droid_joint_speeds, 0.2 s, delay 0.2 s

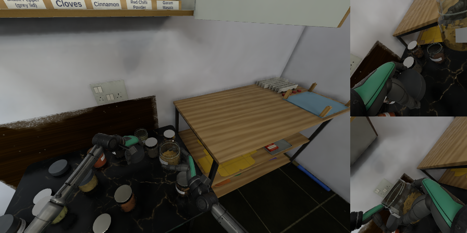R joints 0 18 -37 92 48 14 54, 467 21 897, 42 91 -1, 91 -42 1, 85, tips 15 -5 125, 21 95 125, 4 95 126, -13 95 122, -28 91 109. L joints 17 26 -18 95 31 -63 -4, 523 201 842, 0 1 -100, -93 37 0, 85, tips 15 4 125, 21 -95 125, 4 -96 125, -13 -91 122, -27 -89 109. Torso joints 334. Base. Head 0 36. Camera 108 0 1404, 79 0 -62, 0 -100 0

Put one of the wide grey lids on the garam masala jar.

[0.00, 0.00, 0.00, 0.00, 0.00, 0.00, 0.00, 0.27, 0.000, 0.000, 0.000, 0.000, 0.000, 0.000, 0.000, 0.000, 0.000, 0.002, -0.005, -0.001, 0.005, 0.000, 0.002, 0.36, -0.40, -0.15, 0.34, -0.75, -0.94, 0.87, 0.27, 0.000, 0.000, 0.000, 0.000, 0.000, 0.000, 0.000, 0.000, 0.000, 0.000, 0.000, 0.000, 0.000, 0.000, 0.000, 0.000, 0.000, 0.000, 0.00, 0.00, 0.00]
